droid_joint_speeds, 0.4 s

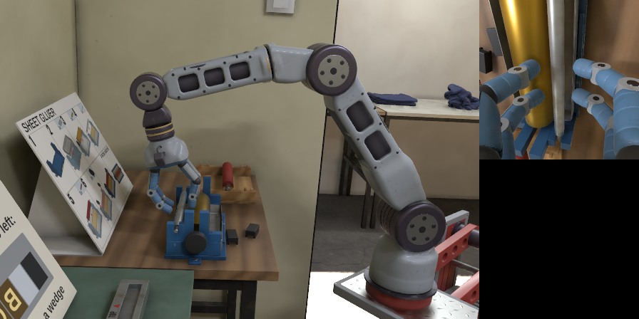R joints 32 30 76 2 90 5, 786 -290 75, -20 17 -96, 76 -59 -26, 34, tips 18 -27 147, 18 23 146, -18 22 146, -18 -25 147. Torso joints 150. Base. Camera 1342 547 454, -63 -73 -27, -76 64 5

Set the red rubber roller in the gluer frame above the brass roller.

[0.16, -0.24, -0.02, -0.05, 0.02, -0.15, 0.66, 0.000, 0.010, -0.003, 0.000, 0.005, 0.000, 0.000, 0.005, 0.000, 0.000, 0.003, 0.000, 0.000, 0.000, 0.000, 0.000]
